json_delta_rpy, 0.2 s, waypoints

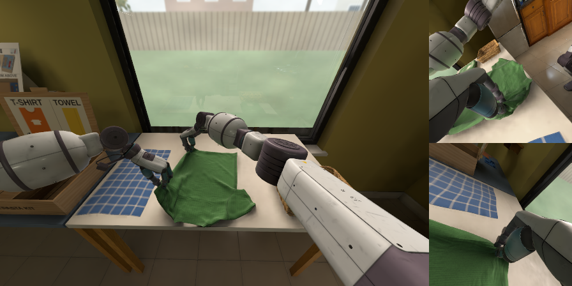R 953 158 31, 0 1 -100, 47 88 1, 0, tips 21 48 154, 31 64 155, 6 61 155. L 633 224 90, 0 -6 -100, -2 100 -6, 0, tips 22 -48 154, 30 -68 156, 5 -62 155. Base. Head 0 35. Camera 233 0 581, 82 0 -57, 0 -100 0

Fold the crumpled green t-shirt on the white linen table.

{"right": {"position": {"x": 0.0, "y": -0.2, "z": 0.0}, "thumb": {"thumb_x": 3.4, "thumb_y": 28.7, "thumb_z": -11.5}, "index": {"index_x": -2.9, "index_y": -19.1, "index_z": -8.6}, "middle": {"middle_x": 0.5, "middle_y": -8.9, "middle_z": -4.6}}, "left": {"position": {"x": -0.2, "y": 3.1, "z": -1.0}, "rotation": {"roll": 3.5, "pitch": 0.5, "yaw": 0.0}, "thumb": {"thumb_x": 2.5, "thumb_y": -30.8, "thumb_z": -12.8}, "index": {"index_x": -1.6, "index_y": 19.2, "index_z": -8.1}, "middle": {"middle_x": 1.2, "middle_y": 8.7, "middle_z": -4.4}}, "base": {"forward": 0.0, "left": -0.1, "turn_left": 0.0}}
